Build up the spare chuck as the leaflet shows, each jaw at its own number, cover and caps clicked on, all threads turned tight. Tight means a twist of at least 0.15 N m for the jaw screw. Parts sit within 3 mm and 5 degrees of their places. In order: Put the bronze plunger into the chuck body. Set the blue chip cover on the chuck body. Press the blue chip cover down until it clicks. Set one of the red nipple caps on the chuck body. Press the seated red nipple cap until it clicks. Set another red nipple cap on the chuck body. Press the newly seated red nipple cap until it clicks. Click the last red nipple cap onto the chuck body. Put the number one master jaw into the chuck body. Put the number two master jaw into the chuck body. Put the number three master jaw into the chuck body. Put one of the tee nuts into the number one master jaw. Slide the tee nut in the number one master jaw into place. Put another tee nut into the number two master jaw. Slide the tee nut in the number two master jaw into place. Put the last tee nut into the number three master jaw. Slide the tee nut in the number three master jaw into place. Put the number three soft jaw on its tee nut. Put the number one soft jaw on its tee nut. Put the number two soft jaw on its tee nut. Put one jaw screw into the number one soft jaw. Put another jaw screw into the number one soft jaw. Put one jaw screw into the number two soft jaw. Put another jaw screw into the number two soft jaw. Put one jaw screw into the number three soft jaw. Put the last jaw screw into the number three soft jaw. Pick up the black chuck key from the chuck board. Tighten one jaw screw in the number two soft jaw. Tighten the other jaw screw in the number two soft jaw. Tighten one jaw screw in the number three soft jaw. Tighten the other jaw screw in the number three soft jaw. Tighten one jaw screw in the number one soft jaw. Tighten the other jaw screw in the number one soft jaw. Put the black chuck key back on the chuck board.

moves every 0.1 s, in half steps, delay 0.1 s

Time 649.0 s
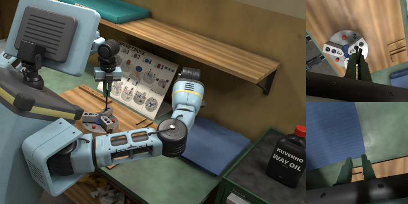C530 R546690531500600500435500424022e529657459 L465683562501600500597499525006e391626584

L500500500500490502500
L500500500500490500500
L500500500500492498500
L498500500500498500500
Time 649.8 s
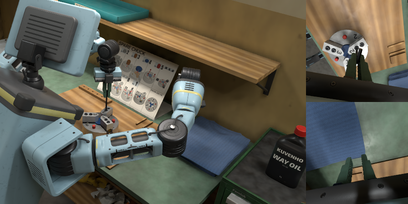C530 R547690531500600500435500424022e529657459 L465683562500600500595500530006e391626584

L498500500500494500500
L500502500498502500500
L500502500498514502500
L500502500
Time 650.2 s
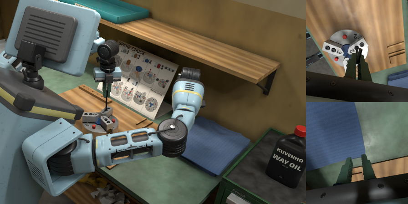C530 R547690531500600500435500424022e529657459 L465683562500600500595500530006e391626584

L500502500500504500500
hold
hold
L502500500500548500500
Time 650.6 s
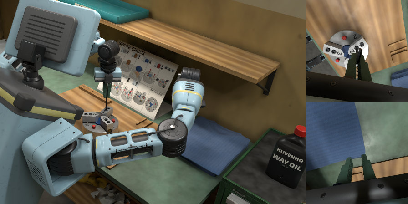C530 R546690531500600500435500424022e529657459 L465683562500600500597500525006e391626585

L502500500500598500500e506520510
L504500500500616500500
L504502498498616500500
L502502498498614500500e508528512
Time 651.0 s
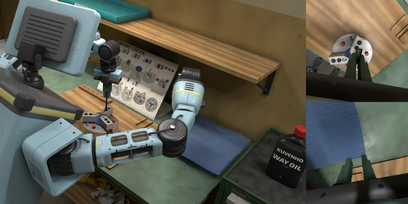C530 R547690531500600500435500424022e529657459 L465684562500600500595500468006e393630586

L502502498498614500500
L502502496500616500500e506522508
L502502496500616500500
L500502496500616500500e508522506
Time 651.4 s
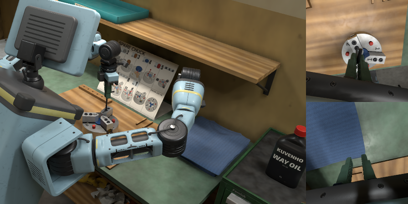C530 R546690531500600500435500424022e529656459 L466684561500600500537500407006e394636589

L500502496498616500500
L498502496498616500500e504520506
L498502496498616498500
L498502496500616498500
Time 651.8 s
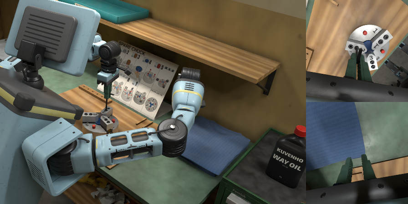C530 R546691531500600500435500424022e529657459 L466684561500600500453500412006e396641590

L498502496500616500500e504516504
L498502498498616500500
L496502498498616500500
L496502500498616500500e504518504
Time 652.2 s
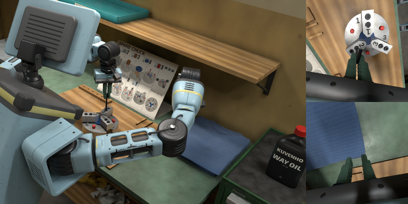C530 R546690531500600500435500424022e529656459 L465684560500600500402500479006e397645591

L496502500500616500500
L498502500500616500500
L498502502498616500500e500514504
L498502502498616500500
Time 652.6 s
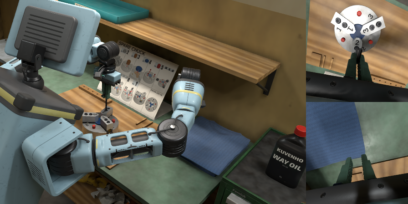C530 R546690531500600500435500424022e529656459 L464684560500600501421500561006e397649592

L498502502498614500500
L500502502500616500500e502514502
L500502502500608500500
L500502502500568500500
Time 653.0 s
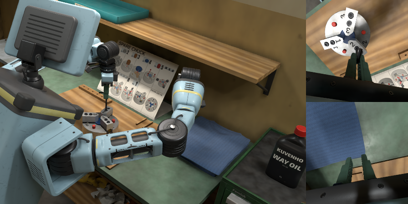C530 R546690531500600500435500424022e529656459 L464684561500600500496500600006e398652592

L500502500498524500500
L500502500
hold
L500500500
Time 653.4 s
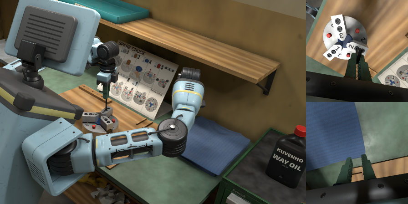C530 R546690531500600500435500424022e529656459 L464684561500600500526500597006e398653593

L500494500500498500500e498486498
L500486500500496500500e498478496
L500484500500484500500e494480498
L500490500500468500500
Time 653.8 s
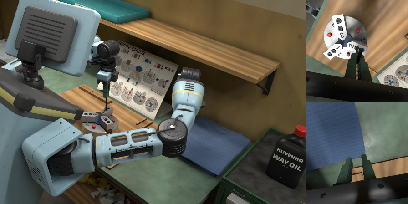C530 R547690531500600500435500424022e529657459 L464683561500600499523501597006e398651592

L500496498500434500500
L500500496500404500500
L500500496500390500500e494482498
L502500496500384500500
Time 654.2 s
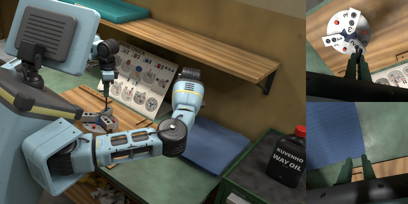C530 R547691531500600500435500424022e529656459 L464682561500600499468501595006e397649592

L502498498500380502500e498478494
L502500498500380502500
L504500498502380500500e496478494
L504502498500382500500
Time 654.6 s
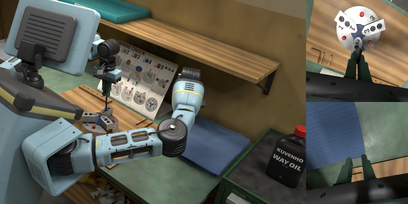C530 R547690531500600500435500424022e529656459 L465682560500600500406500534006e396644591

L502500500500382500500e496480494
L502500502500382500500
L504498502500380500500e496476492
L504500502498380500500
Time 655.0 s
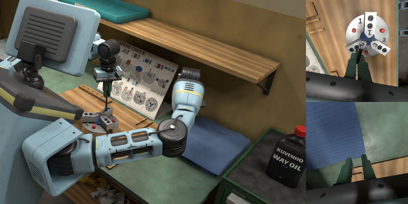C530 R547690531500600500435500424022e529657459 L465682560500600500414500449006e395640590

L502500502500380500500e496478492
L502502502500380502500
L502498502500382500500e496472488
L500500504500382500500
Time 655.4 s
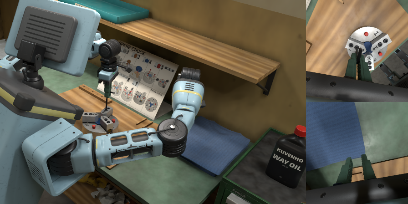C530 R546690531500600500435500424022e529657459 L466682561500600500487500401006e395636588

L498500504500380500500e490472490
L498500504500380500500
L498500502500382500500e492472486
L496500502500382500500
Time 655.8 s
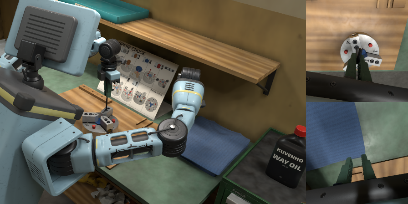C530 R546690531500600500435500424022e529656459 L466682561500600500569500428006e393629586

L496498502500380500500e492470484
L498500500500384500500
L498502500500404500500e498492496
L498504500500430500500e500518514
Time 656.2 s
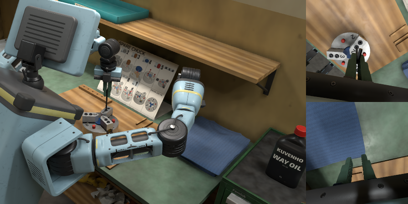C530 R546690531500600500435500424022e529656459 L465682561500600500600500507006e391623582

L498506500500460500500e502526518
L500508500
L500506500500504500500e502514508
L500504500500514500500
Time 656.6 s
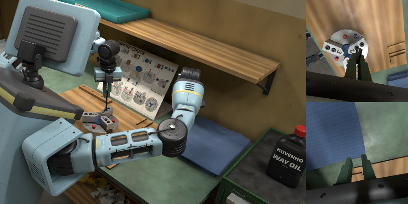C530 R546690531500600500435500424022e529657459 L465683561500600500595500531006e392627585

L500504500500512500500
hold
hold
L500502502500496500500
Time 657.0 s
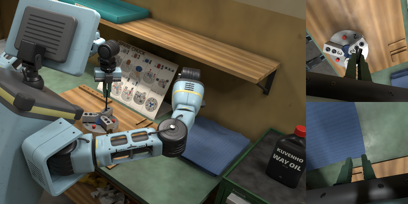C530 R546690531500600500435500424022e529656459 L465683561500600500597500525006e392628586

L500498502500490500500
L500498502500490500500
L500500500500492500500
L500502500500498500500
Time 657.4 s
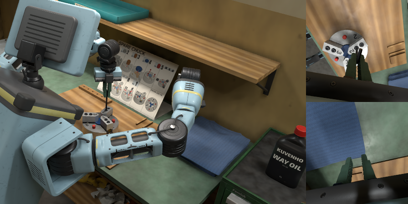C530 R547690531500600500435500424022e529656459 L465683562500600500595500531006e392628585

L500502500500504500500
L500500502500506500500
L498500502500504500500
L500502502500498500500
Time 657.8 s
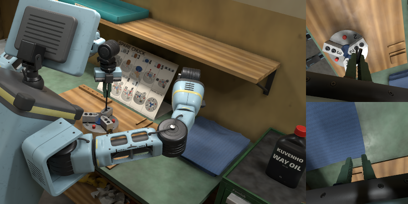C530 R547690531500600500435500424022e529656459 L465683562500600500596500529006e392628586

L500502500500494500500
L500504500500502500500
L500504500500514500500
hold
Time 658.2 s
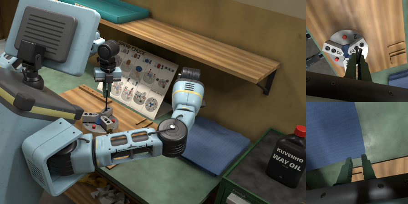C530 R546690531500600500435500424022e529656459 L465684562500600499596500528006e392628586

L500500500502504500500
hold
hold
L502500500500548500500
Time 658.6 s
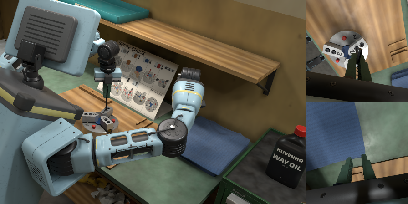C530 R546690531500600500435500424022e529656459 L465684562500600500597500525006e392629586

L504500500500596500500e508520508
L504500500500614500500
L504502500500616500500e508524508
L504502498500616500500
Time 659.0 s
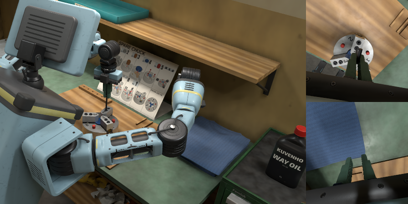C530 R546690531500600500435500424022e529656459 L465684562500600500591500458006e393633588

L502502498500616500500
L502502498500614500500e506522508
L502502496500616500500
L500502496500616500500e504520506
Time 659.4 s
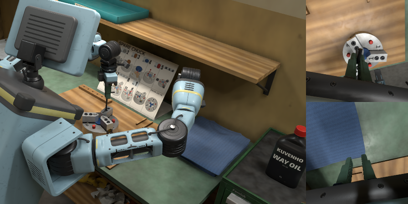C530 R546690531500600500435500424022e529656459 L466684561500600500527500404006e395638589

L500502496500616500500
L498502496500616500500e504522506
L498502498500616500500
L498502498498614500500e502514504
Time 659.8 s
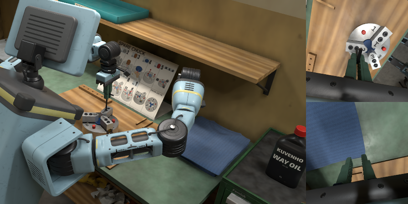C530 R547690531500600500435500424022e529657459 L466684560500600500444501417006e396643590

L498502498500616500500
L496502498500616500500
L496502500500616500500e504518504
L496502500500616500500
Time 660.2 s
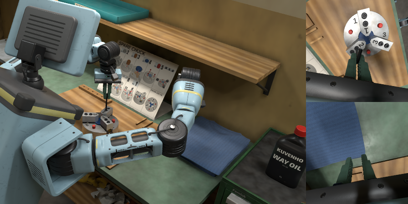C530 R546690531500600500435500424022e529656459 L465684560500600500401500490006e397647591

L496502502500616500500
L496502502500616500500e500514504
L498502504500616500500
L498502504500616500500
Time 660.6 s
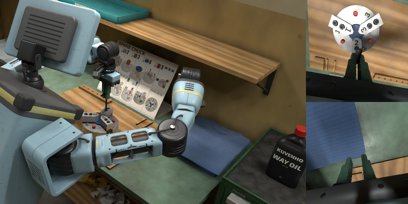C530 R547690531500600500435500424022e529656459 L464684560500600500428500570006e397650592

L500502504500616500500e502514502
L500502504500616500500
L500502504500608500500
L500502502500568500500
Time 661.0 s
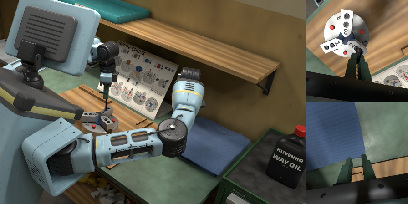C530 R546690531500600500435500424022e529656459 L464684561500600500506500600006e398653593

Le498496500
hold
hold
L500492500
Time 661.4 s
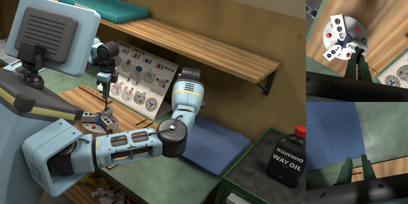C530 R547690531500600500435500424022e529657459 L464685561500600500526500597006e398654593

L500486500500494500500e496482498
L500486500500484500500e494478498
L500490498500468500500
L500496498500434500500
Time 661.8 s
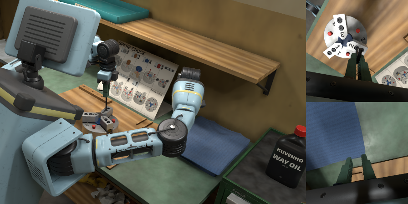C530 R546690531500600500435500424022e529657459 L464682561500600500517500598006e398651592

L500498496500404500500
L500500496500390500500e496484498
L502500496500384500500
L502500498500380500500e496478496
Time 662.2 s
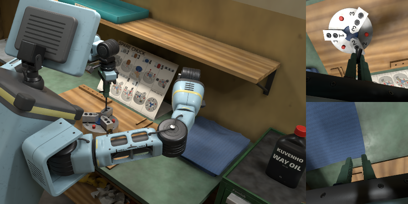C530 R546690531500600500435500424022e529657459 L464682561500600500448500586006e397649592

L502500498500380502500
L504500498500380500500
L504502498500382500500e500482494
L504500500500382500500
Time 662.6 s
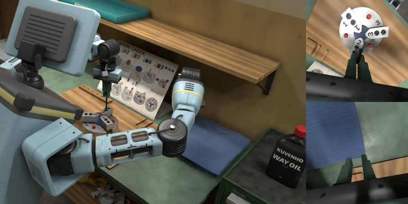C530 R547690531500600500435500424022e529657459 L465682560500600500401500512006e397645591

L504498500500382500500e498476492
L504500500500382500500
L502500502500380500500e494478494
L502500504500380500500
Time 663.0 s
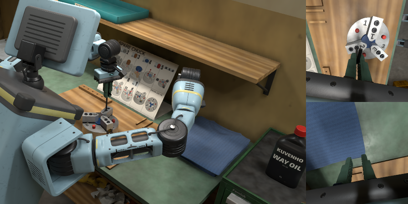C530 R546690531500600500435500424022e529657459 L466682560500600500428500431006e396640590

L502500504500382500500e494476492
L502500502498380500500
L500500504500380500500e494476492
L498500504500380500500
